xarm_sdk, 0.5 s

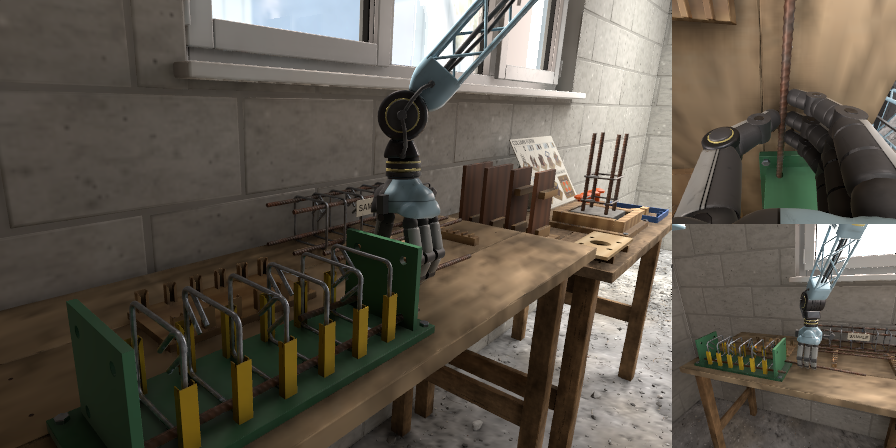R 496 -349 22, -7 4 -100, -99 13 8, 4, tips 0 -16 176, 30 11 178, 0 11 178, -30 11 178. Camera 132 344 318, 58 -78 -25, -80 -60 2
arm.set_servo_cartesian([496.2, -349.3, 21.5, 175.5, 1.5, -97.6])
arm.set_gripper_position(21)
arm.move_thumb(0.0, -16.1, 175.7)
arm.move_index(30.3, 11.3, 177.6)
arm.move_middle(0.0, 11.1, 177.9)
arm.move_ring(-30.3, 10.7, 178.3)

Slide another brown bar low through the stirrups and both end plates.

arm.set_servo_cartesian([503.7, -302.8, 19.2, 171.2, 3.4, -97.8])
arm.set_gripper_position(0)
arm.move_thumb(0.0, -13.1, 174.7)
arm.move_index(30.3, 10.3, 177.1)
arm.move_middle(0.0, 9.6, 177.5)
arm.move_ring(-30.3, 9.3, 177.8)
